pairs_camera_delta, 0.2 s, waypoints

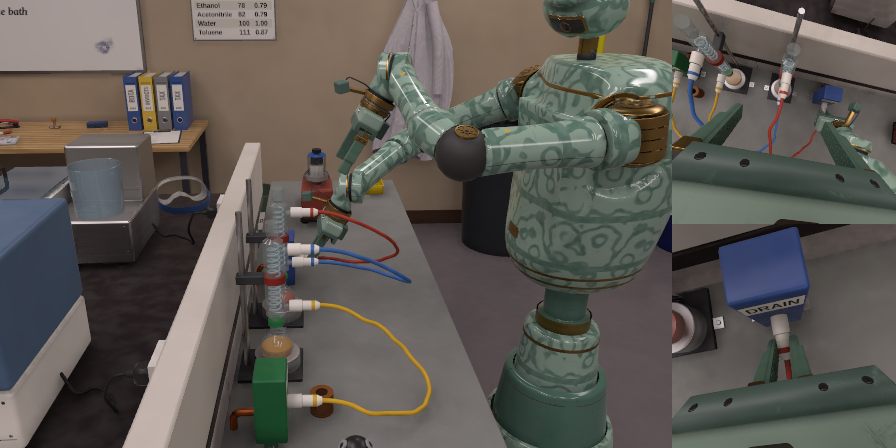R -63 81 1572, -49 82 31, -5 -38 92, 16. L 15 -134 1290, -50 82 29, -3 -35 93, 110. Base. Camera 711, 0 -93 -36

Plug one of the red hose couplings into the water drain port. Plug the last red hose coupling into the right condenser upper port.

R: position x=-3 y=+0 z=+1 rotation rx=-0.2 ry=-0.6 rz=+1.1 grip=-16 | L: position x=-5 y=+3 z=+1 rotation rx=+0.0 ry=+0.1 rz=-0.3 | base forward=+1 left=+0 turn_left=+0.1
